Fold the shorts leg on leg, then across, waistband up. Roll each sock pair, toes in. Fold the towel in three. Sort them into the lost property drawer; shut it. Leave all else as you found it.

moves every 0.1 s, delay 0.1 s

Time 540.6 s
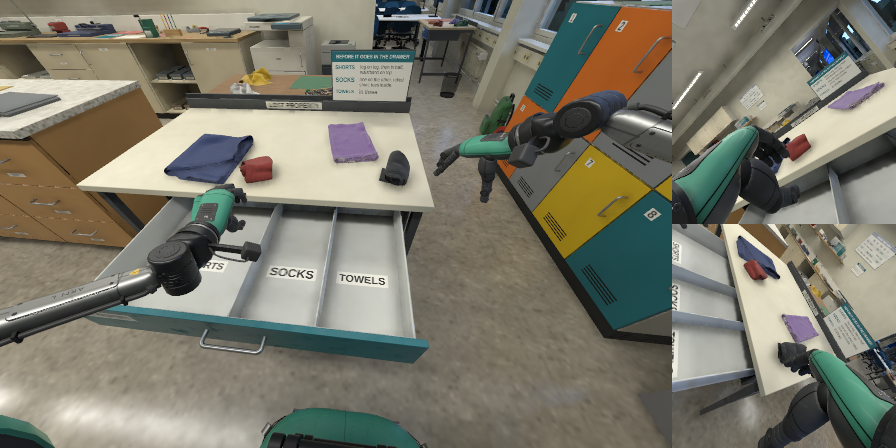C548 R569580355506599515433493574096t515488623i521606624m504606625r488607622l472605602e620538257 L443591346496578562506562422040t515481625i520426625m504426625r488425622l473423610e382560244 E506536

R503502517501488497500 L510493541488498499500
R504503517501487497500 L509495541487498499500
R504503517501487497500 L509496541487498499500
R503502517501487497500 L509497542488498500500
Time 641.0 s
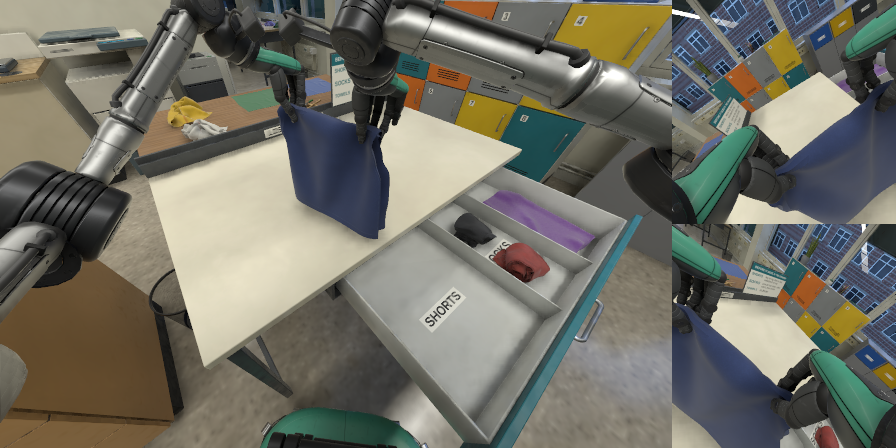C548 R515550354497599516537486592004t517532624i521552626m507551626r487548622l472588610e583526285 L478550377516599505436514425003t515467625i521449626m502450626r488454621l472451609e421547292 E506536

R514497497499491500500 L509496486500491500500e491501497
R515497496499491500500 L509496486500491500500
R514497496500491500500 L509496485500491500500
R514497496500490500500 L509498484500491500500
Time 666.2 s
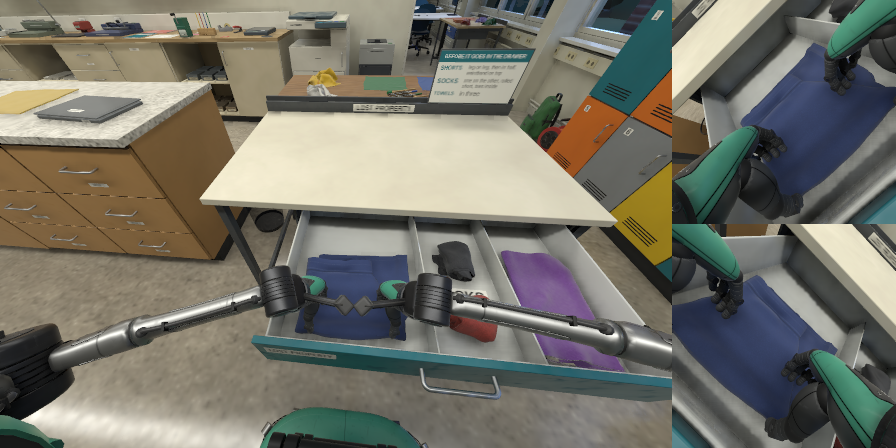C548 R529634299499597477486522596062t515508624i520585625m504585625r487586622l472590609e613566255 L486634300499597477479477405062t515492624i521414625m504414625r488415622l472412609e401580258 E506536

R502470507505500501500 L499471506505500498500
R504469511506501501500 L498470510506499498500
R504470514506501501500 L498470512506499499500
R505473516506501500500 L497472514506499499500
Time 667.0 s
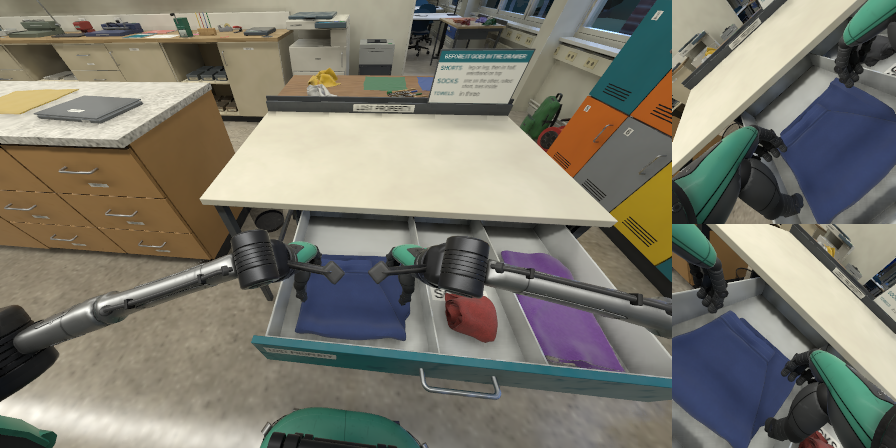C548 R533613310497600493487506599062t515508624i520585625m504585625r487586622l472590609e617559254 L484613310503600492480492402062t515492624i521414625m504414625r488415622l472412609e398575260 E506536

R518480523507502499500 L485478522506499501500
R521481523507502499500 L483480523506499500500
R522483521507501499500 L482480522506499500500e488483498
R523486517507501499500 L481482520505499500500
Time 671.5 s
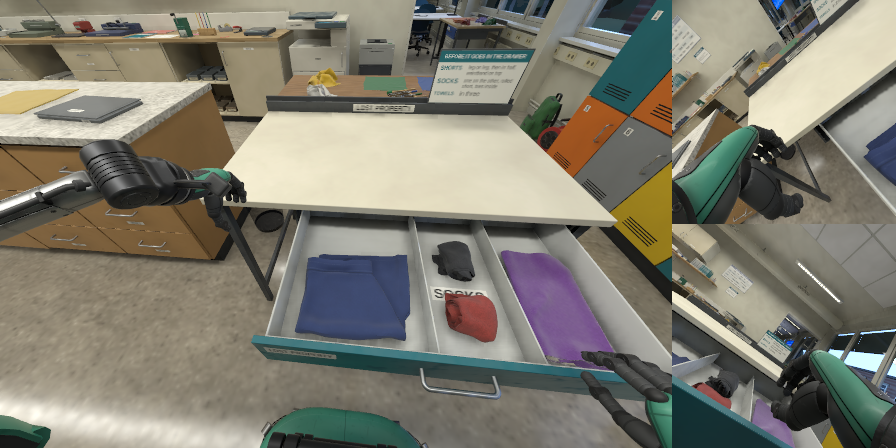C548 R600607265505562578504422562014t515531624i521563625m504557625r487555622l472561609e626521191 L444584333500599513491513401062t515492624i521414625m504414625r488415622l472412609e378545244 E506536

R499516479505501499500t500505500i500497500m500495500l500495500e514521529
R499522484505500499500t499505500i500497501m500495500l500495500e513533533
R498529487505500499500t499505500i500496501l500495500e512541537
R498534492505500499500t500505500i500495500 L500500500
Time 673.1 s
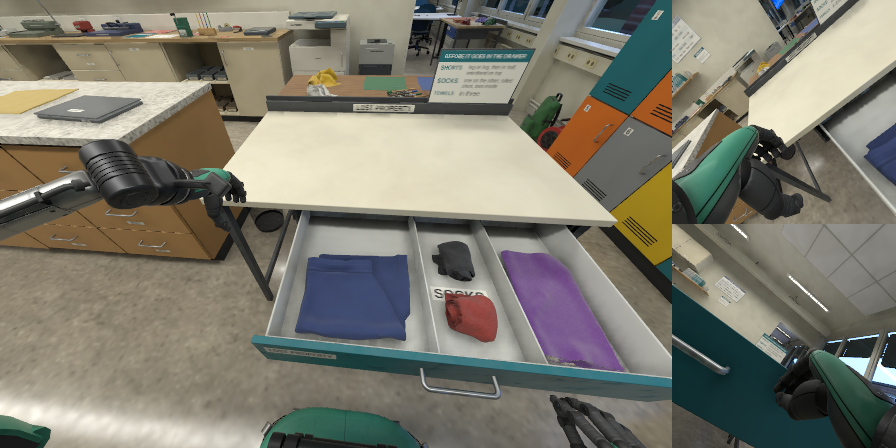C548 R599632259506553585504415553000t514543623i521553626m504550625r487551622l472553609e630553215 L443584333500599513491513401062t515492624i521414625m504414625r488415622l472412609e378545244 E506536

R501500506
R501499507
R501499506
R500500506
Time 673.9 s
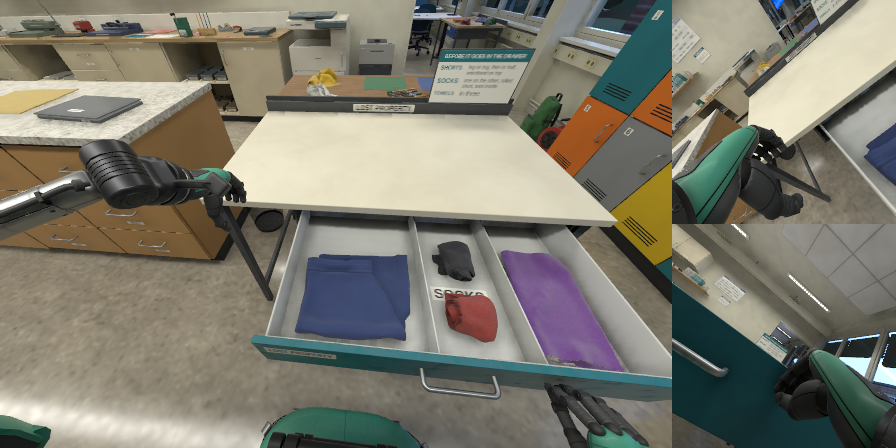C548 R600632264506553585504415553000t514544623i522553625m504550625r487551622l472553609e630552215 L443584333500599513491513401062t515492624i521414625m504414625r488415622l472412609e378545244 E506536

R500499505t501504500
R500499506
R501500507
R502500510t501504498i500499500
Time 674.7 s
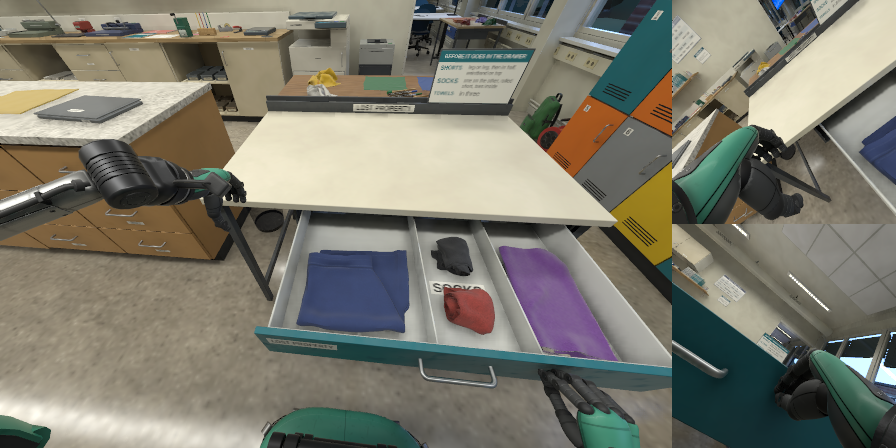C548 R600632270506553585504415553000t514543624i521552625m504550625r487551622l472553609e630552216 L443584333500599513491513401062t515492624i521414625m504414625r488415622l472412609e378545244 E506536

R502500519i501500500
R502500520
R502501521
R502500521t500503499i500501500
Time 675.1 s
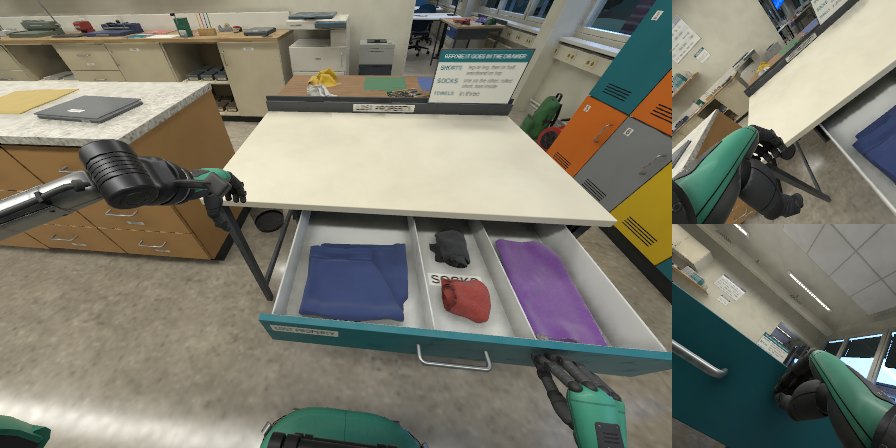C548 R601632278506553585504415553000t515542624i522551625m504550625r487551622l472553609e630552217 L443584333500599513491513401062t515492624i521414625m504414625r488415622l472412609e378545244 E506536

R502500521
R502500521
R502500521
R502500521
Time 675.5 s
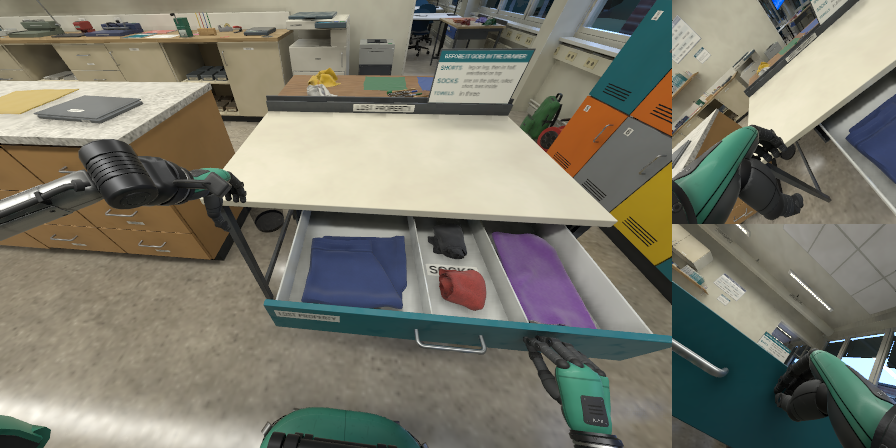C548 R601632286506553585504415553000t514542624i522551624m504550625r487551622l472553609e630552219 L443584333500599513491513401062t515492624i521414625m504414625r488415622l472412609e378545244 E506536

R502500520
R502500520
R502500520
R502500520
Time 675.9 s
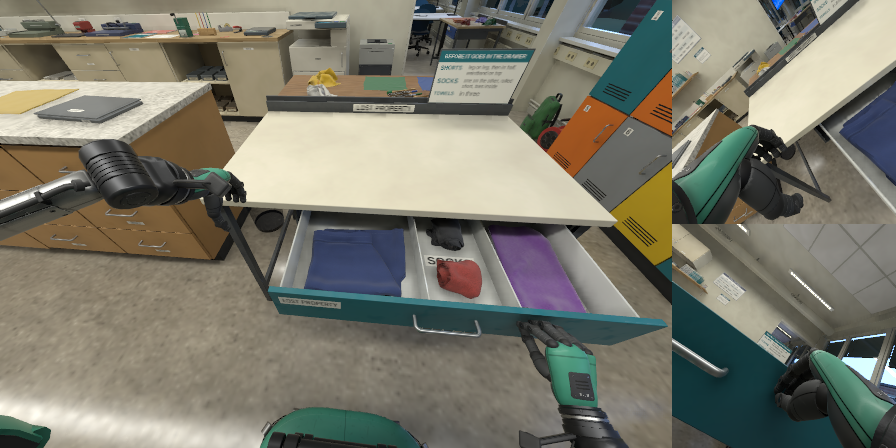C548 R602632294506553585504415553000t514542624i522552625m504550625r487551622l472553609e630553220 L443584333500599513491513401062t515492624i521414625m504414625r488415622l472412609e378545244 E506536

R502500520
R502500520
R502500521
R502500521
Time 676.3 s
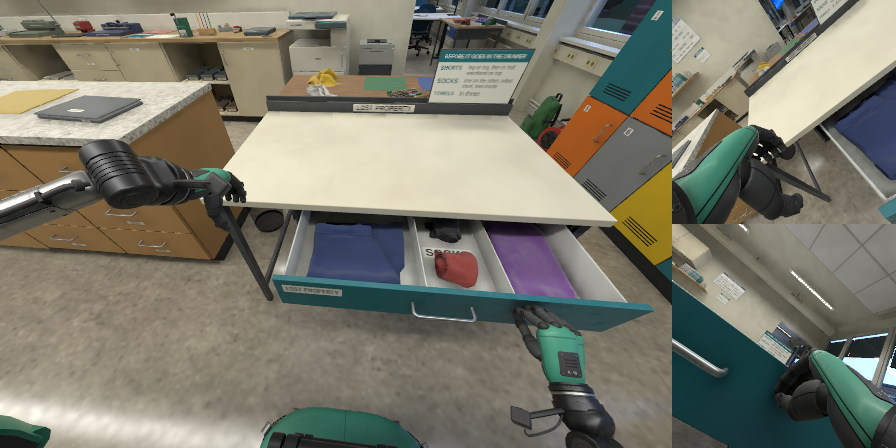C548 R602632302506553585503415553000t514542624i521552624m504550625r487551622l472553609e629554223 L443584333500599513491513401062t515492624i521414625m504414625r488415622l472412609e378545244 E506536

R502500520
R502500520
R502500520
R502500520
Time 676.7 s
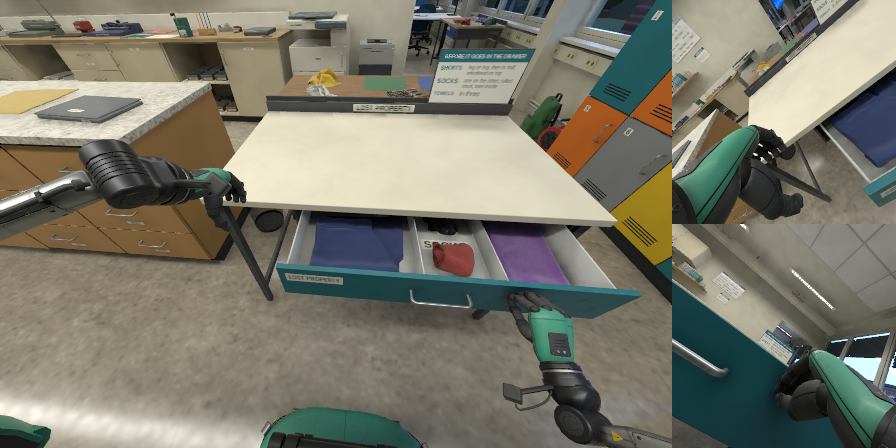C548 R603632310506553585503415553000t514542624i521552624m504550625r487551622l472553609e628556225 L443584333500599513491513401062t515492624i521414625m504414625r488415622l472412609e378545244 E506536

R502500520
R502500520
R502500520i500501501
R502500520
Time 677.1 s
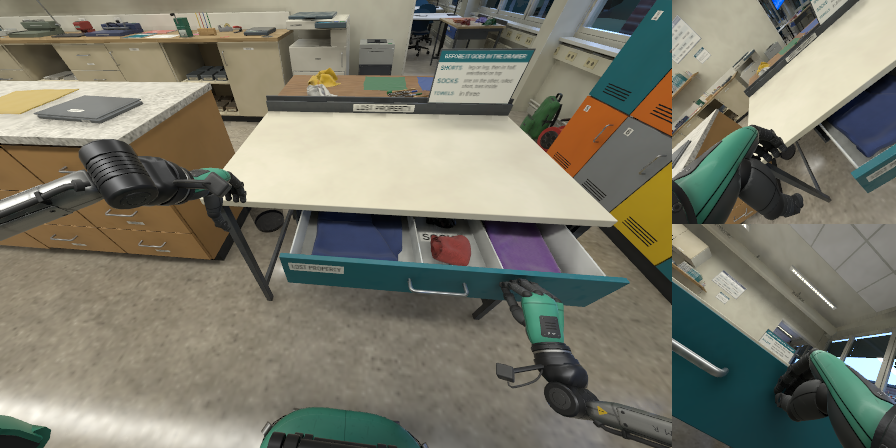C548 R604632318506553585503415553000t514542624i521551625m504550625r487551622l472553609e628558228 L443584333500599513491513401062t515492624i521414625m504414625r488415622l472412609e378545244 E506536

R502501520
R502501520
R501500520
R502500520
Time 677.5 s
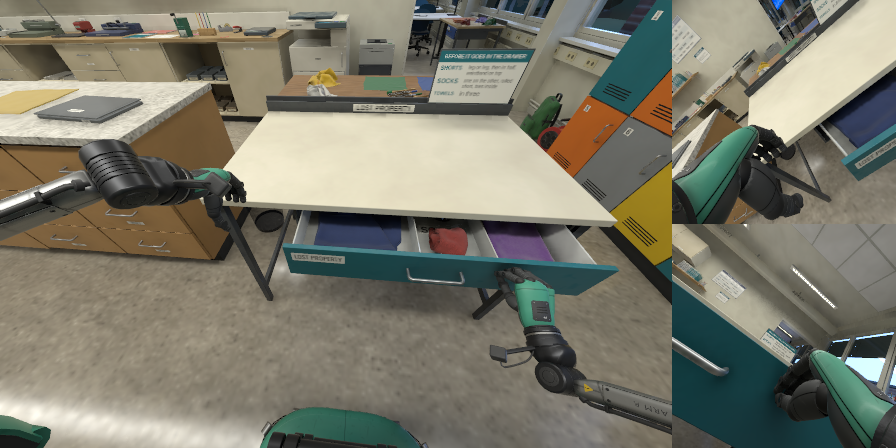C548 R604632326506553585504415553000t514542624i521551625m504550625r487551622l472553609e626560231 L443584333500599513491513401062t515492624i521414625m504414625r488415622l472412609e378545244 E506536

R502500520
R502500520
R502500520
R501500520
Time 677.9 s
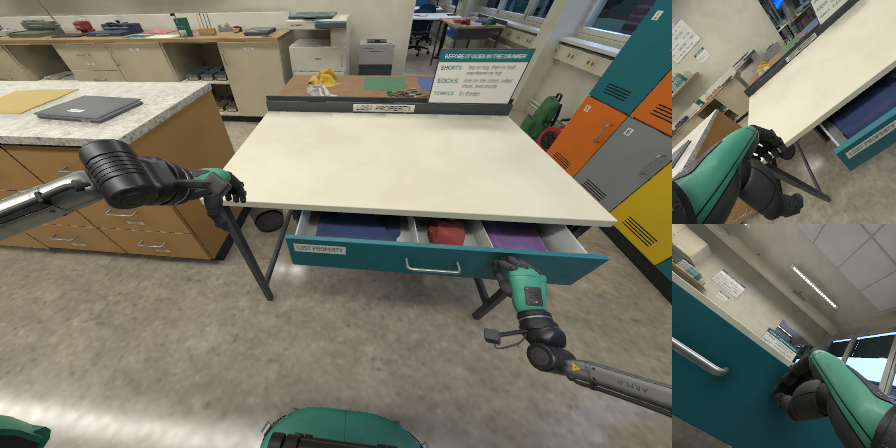C548 R605632334506553585503415553000t514542624i521551625m504550625r487551622l472553609e625562234 L443584333500599513491513401062t515492624i521414625m504414625r488415622l472412609e378545244 E506536

R502500520
R502500520
R502500519i501502500
R501500517t500502498
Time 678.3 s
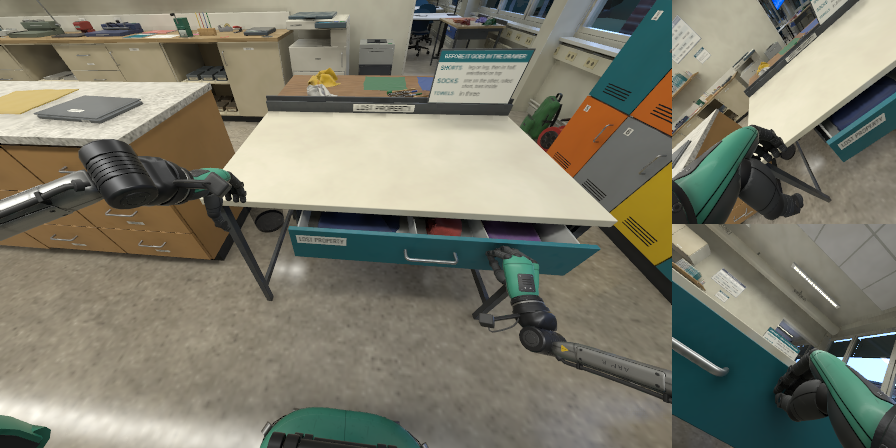C548 R605632341506553585503415553000t514542624i521551625m504550625r487551622l472553609e623564237 L443584333500599513491513401062t515492624i521414625m504414625r488415622l472412609e378545244 E506536

R501500515t500502499
R501500513
R501500511i500502501
R501500510t500503499
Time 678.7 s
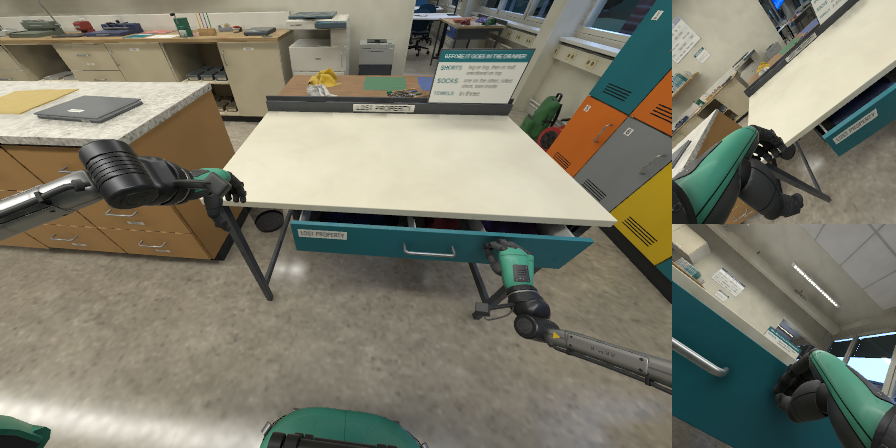C548 R605632347506553585503415553000t514542623i522551624m504549625r487551622l472553609e621566241 L443584333500599513491513401062t515492624i521414625m504414625r488415622l472412609e378545244 E506536

R500500508
R500500507
R500500506
R500500505
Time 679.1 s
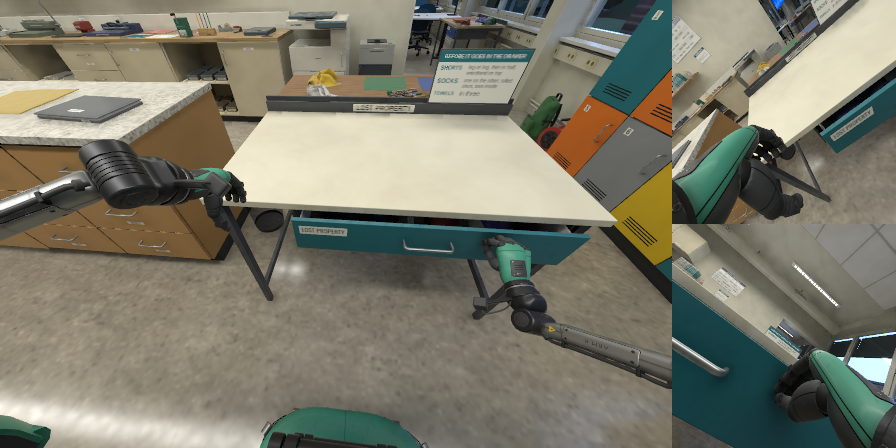C548 R606632350506553585503415553000t514542623i522551625m504549625r487551622l472553609e620566242 L443584333500599513491513401062t515492624i521414625m504414625r488415622l472412609e378545244 E506536

hold
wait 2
R500500501
R500500503
R500500505
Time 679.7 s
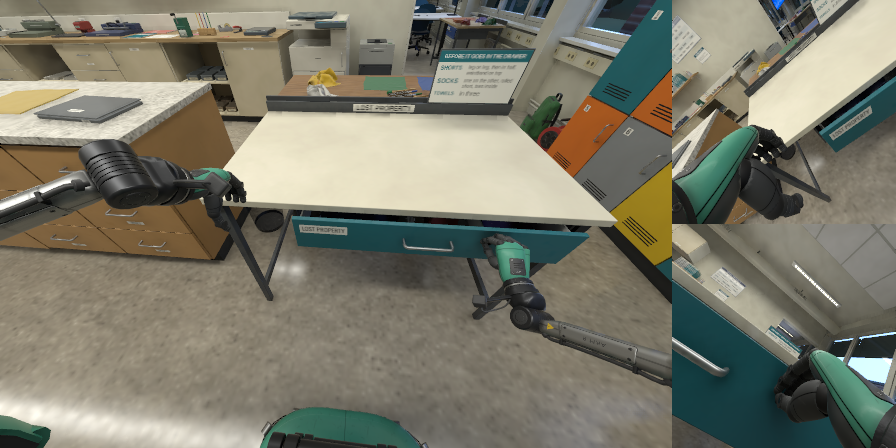C548 R606632351506553585503415553000t514542623i522551625m504549625r487551622l472553609e619567243 L443584333500599513491513401062t515492624i521414625m504414625r488415622l472412609e378545244 E506536

R500500506
R500500506
R500500505
R501500505
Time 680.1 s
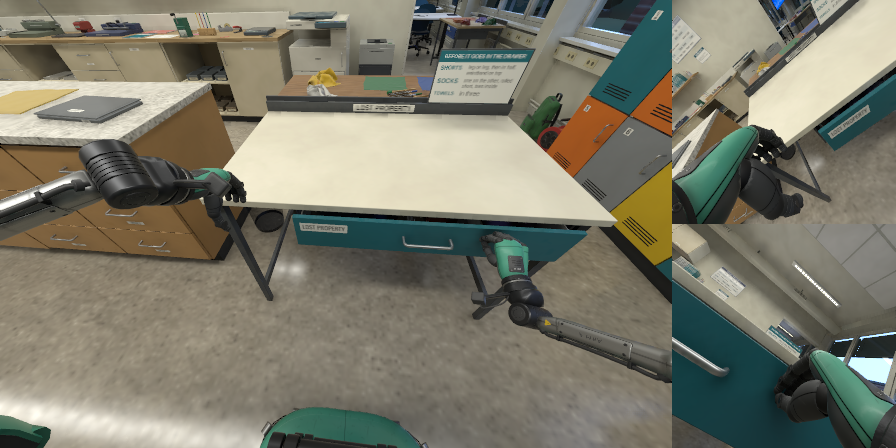C548 R606632353506553585503415553000t514542623i522551625m504549625r487551622l472553609e619567244 L443584333500599513491513401062t515492624i521414625m504414625r488415622l472412609e378545244 E506536

R501500505
R500500506
R500500506
R500500506
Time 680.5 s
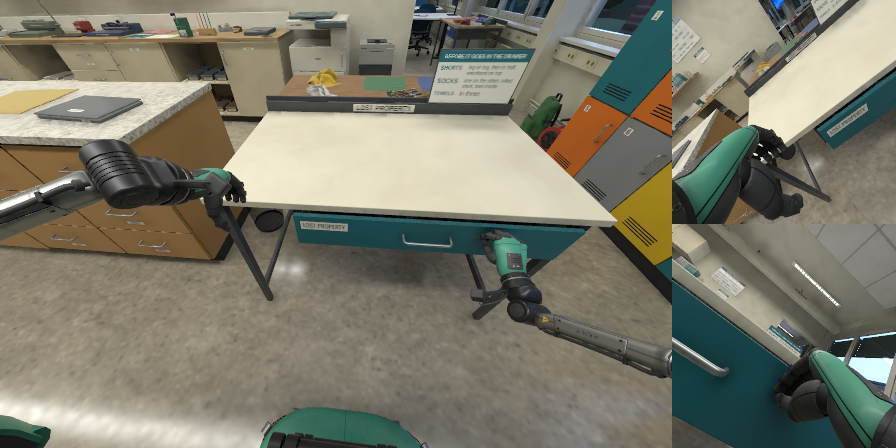C548 R606632355506553585503415553000t514542623i522551625m504549625r487551622l472553609e618568245 L443584333500599513491513401062t515492624i521414625m504414625r488415622l472412609e378545244 E506536

R500500505
R500500505
R500500504
R500500504
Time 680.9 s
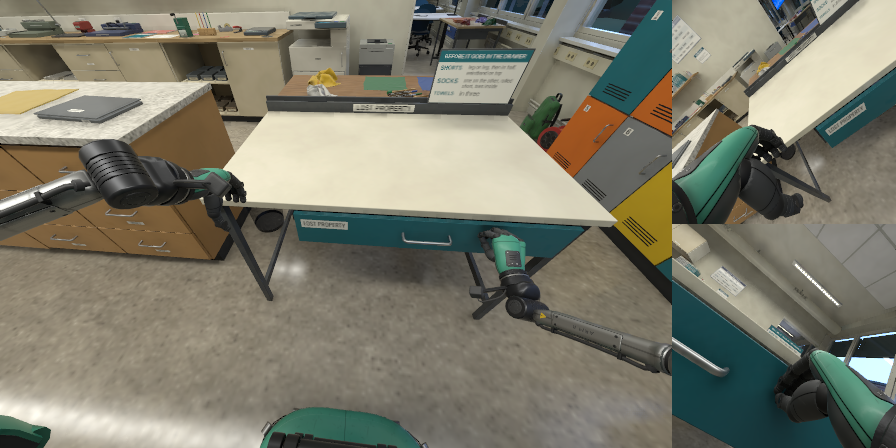C548 R606632357506553585503415553000t514542623i522551625m504549625r487551622l472553609e617568246 L443584333500599513491513401062t515492624i521414625m504414625r488415622l472412609e378545244 E506536

R500500504
R500500504i500501500
R500500503
R500501503i500501501
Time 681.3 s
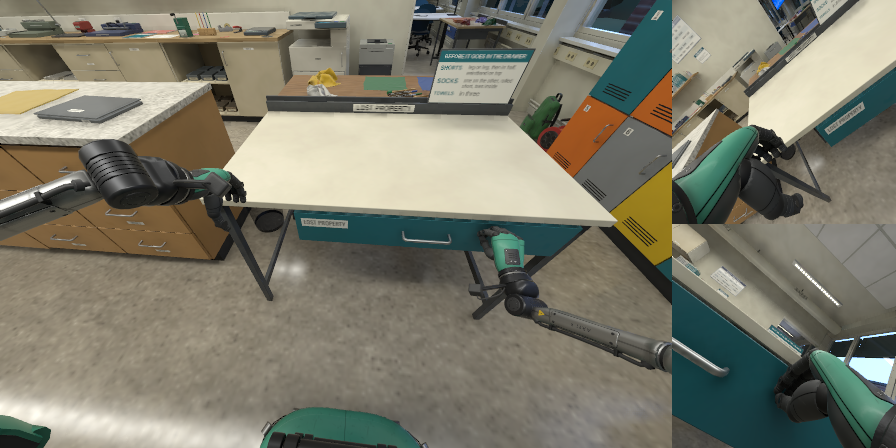C548 R606632358506553585503415553000t514542623i522551624m504549625r487551622l472553609e616569247 L443584333500599513491513401062t515492624i521414625m504414625r488415622l472412609e378545244 E506536

R500501504
R500500504
R500500503
R500500503
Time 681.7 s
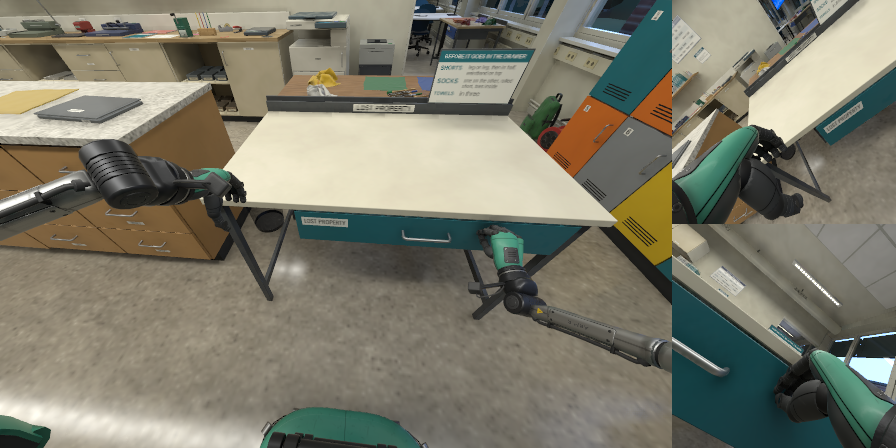C548 R606632359506553585503415553000t514542623i521551625m504549625r487551622l472553609e616569248 L443584333500599513491513401062t515492624i521414625m504414625r488415622l472412609e378545244 E506536

R500500504
R500501504
R500501504
R500500503
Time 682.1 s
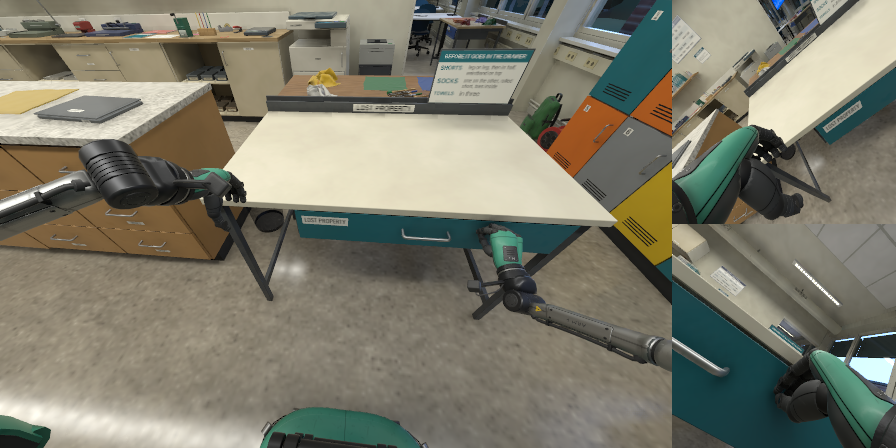C548 R606632361506553585503415553000t514542623i521551625m504549625r487551622l472553609e615569249 L443584333500599513491513401062t515492624i521414625m504414625r488415622l472412609e378545244 E506536

R501500504
R501500504
R500500500
hold
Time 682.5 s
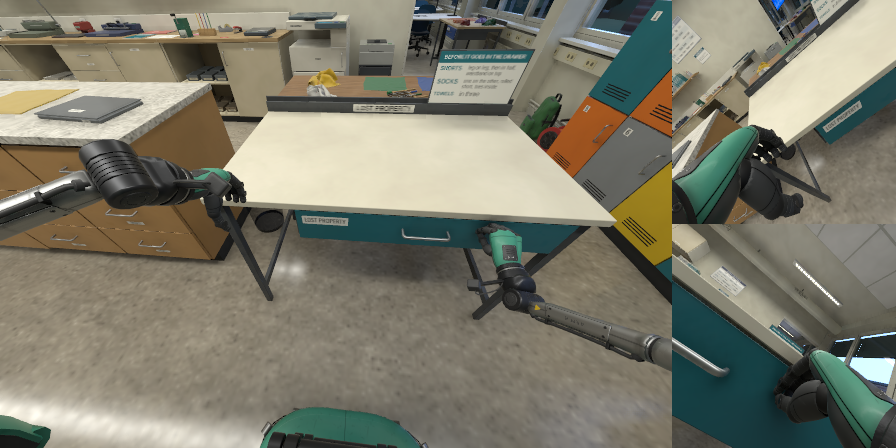C548 R606632361506553585503415553000t514541623i521550625m504549625r487551622l472553609e615570249 L443584333500599513491513401062t515492624i521414625m504414625r488415622l472412609e378545244 E506536

Ri500503501
hold
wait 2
R501500498i501503501
R500500495t500495501i501510502m500508501r499508501l499507502
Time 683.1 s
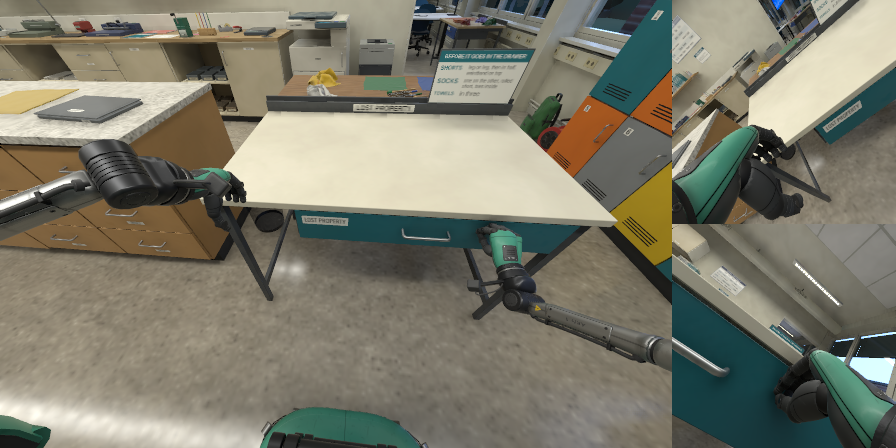C548 R606632360506553585504415553000t514542623i521551625m504549625r487551622l472553609e615569248 L443584333500599513491513401062t515492624i521414625m504414625r488415622l472412609e378545244 E506536

R499500490t500475503i502525504m499522503r499520502l496521503
R499500485t500459501i501533502m500539501r499537501l499533500
R499500482t500464499i501531500m501536499r501529500l502532496
R498500481i500524497l503520495
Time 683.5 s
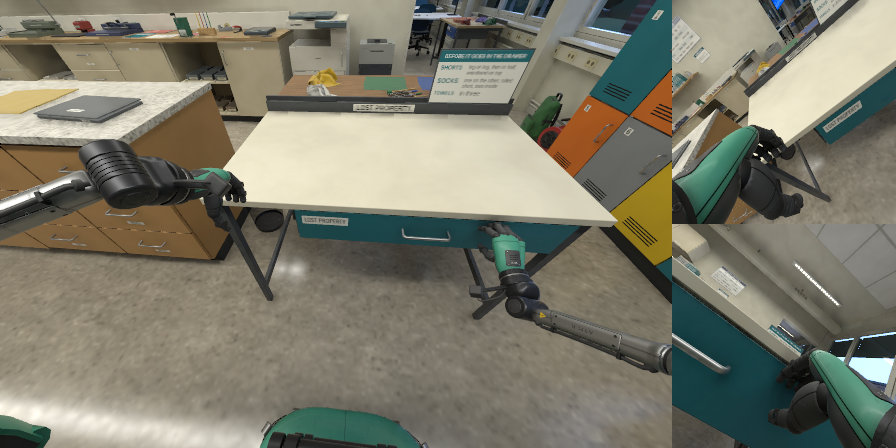C548 R606632355506553585503415553064t514506625i523584628m504586627r486585624l470586610e618568245 L443584333500599513491513401062t515492624i521414625m504414625r488415622l472412609e378545244 E506536

R498500481t500492499i498515497r501510498l502510496
R498499481499500501500i498506498m500502499
R498497481498500501500t501500500i499500499
R497495481497499500500i500498500
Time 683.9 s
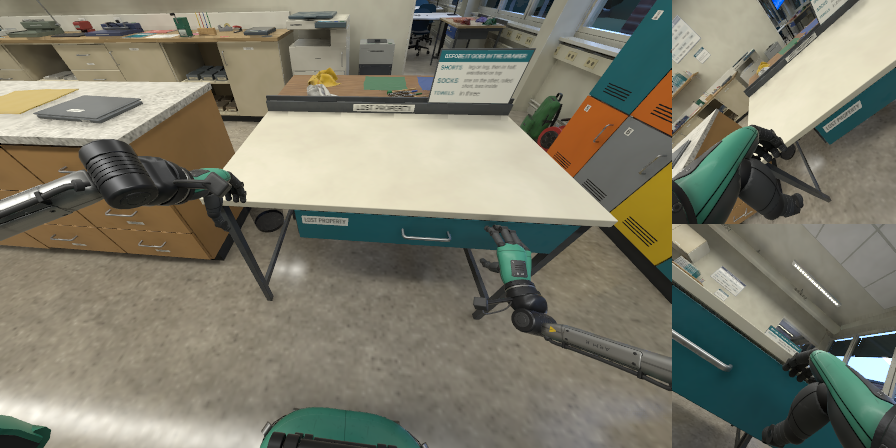C548 R605632347506554584504416554082t514498624i521596625m504594625r487594622l473593608e621565240 L443584333500599513491513401062t515492624i521414625m504414625r488415622l472412609e378545244 E506536

R497494481496499500500t501501500i500498500
R497492481496499500500
R497490482497499501500
R497489483497500501500
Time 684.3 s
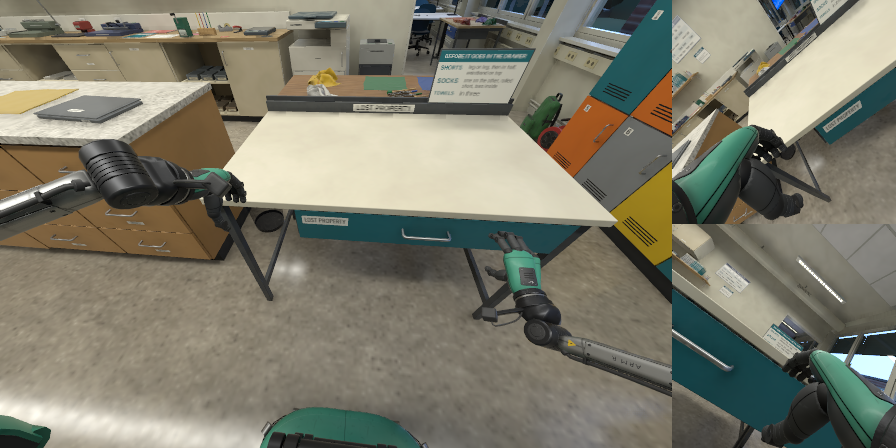C548 R604629339505558581504419558080t515499624i521594625m504594625r487594622l473593608e626560234 L443584333500599513491513401062t515492624i521414625m504414625r488415622l472412609e378545244 E506536

R497488483497500500500
R497488484497499500500
R497488485496499501500
R497488485496499501500
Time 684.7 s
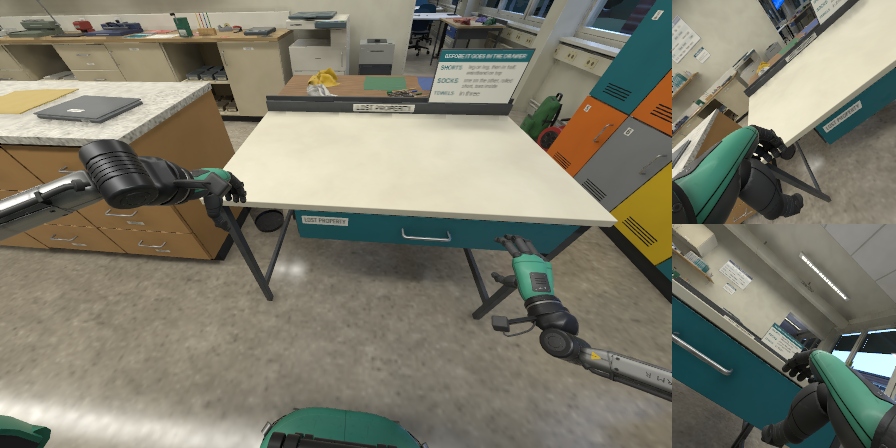C548 R603625333505561579503421561080t515499624i521594625m504594625r487594622l473593608e628555229 L443584333500599513491513401062t515492624i521414625m504414625r488415622l472412609e378545244 E506536

R497487486496499500500
R497486486495499500500
R497485487495500501500
R497484487495500501500
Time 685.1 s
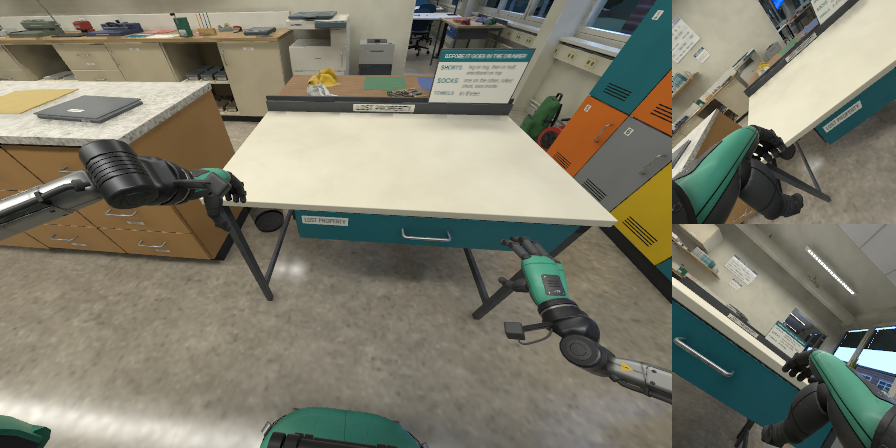C548 R602619326504567574503426567080t515499624i521594625m504594625r487594622l473593608e631547221 L443584333500599513491513401062t515492624i521414625m504414625r488415622l472412609e378545244 E506536

R497484488495499501500
R498484488496499500500
R498485489496499500500
R498486491496499500500
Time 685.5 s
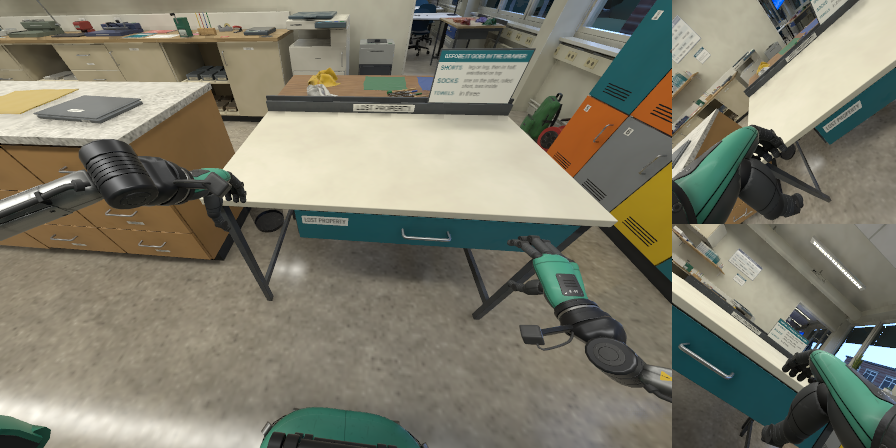C548 R601613321503572569503431572080t515499624i521594625m504594625r487594622l473593608e632539215 L443584333500599513491513401062t515492624i521414625m504414625r488415622l472412609e378545244 E506536

R498489494497500501500
R499492496498500500500
R499496498499500500500
R500498499
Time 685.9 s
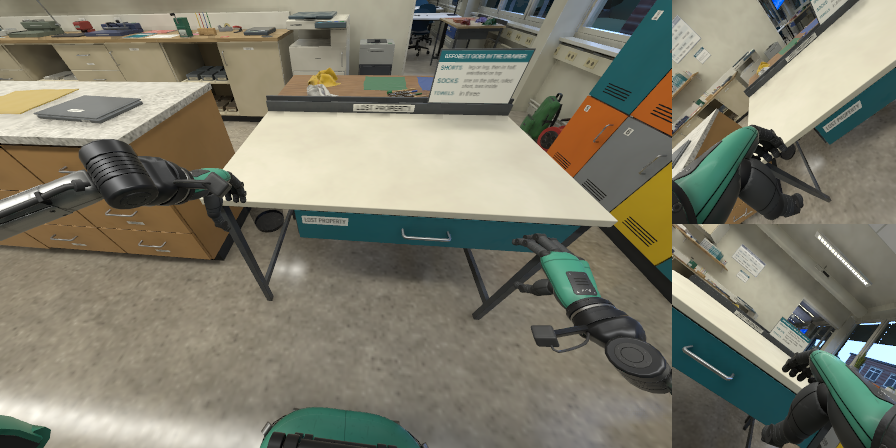C548 R601609319503574567503433574080t515499624i521594625m504594625r487594622l473593608e632536213 L443584333500599513491513401062t515492624i521414625m504414625r488415622l472412609e378545244 E506536

hold
hold
hold
hold
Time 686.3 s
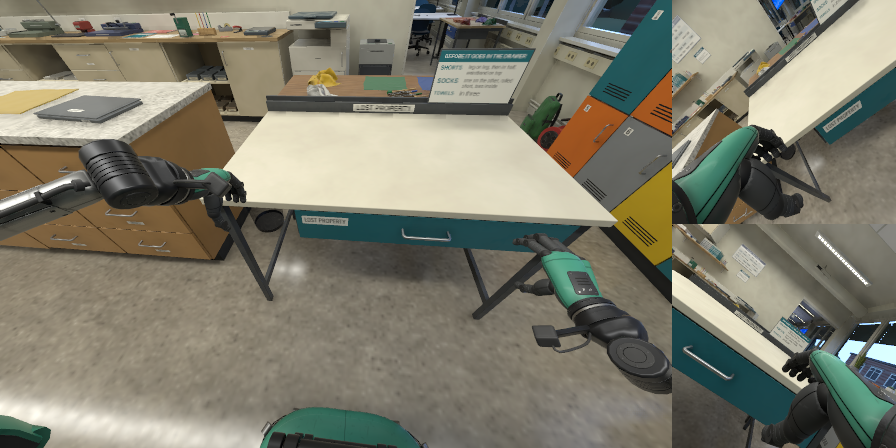C548 R601609319503574567503433574080t515499624i521594625m504594625r487594622l473593608e632536212 L443584333500599513491513401062t515492624i521414625m504414625r488415622l472412609e378545244 E506536

hold
hold
hold
hold
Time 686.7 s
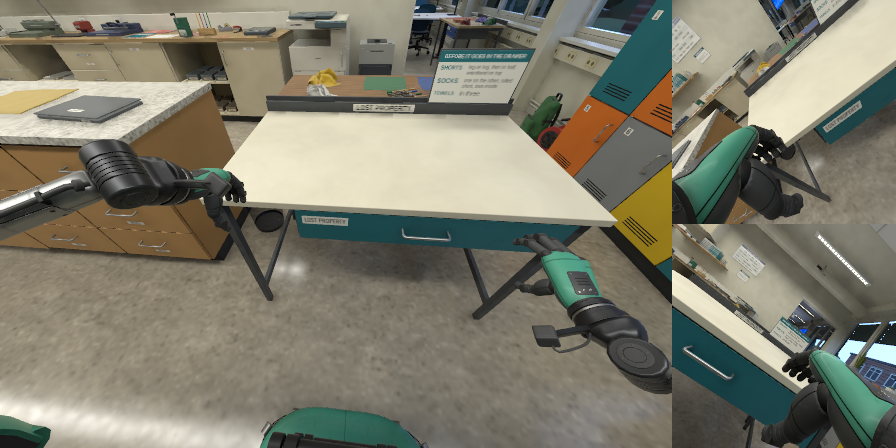C548 R601609319503574567503433574080t515499624i521594625m504594625r487594622l473593608e632536212 L443584333500599513491513401062t515492624i521414625m504414625r488415622l472412609e378545244 E506536

done
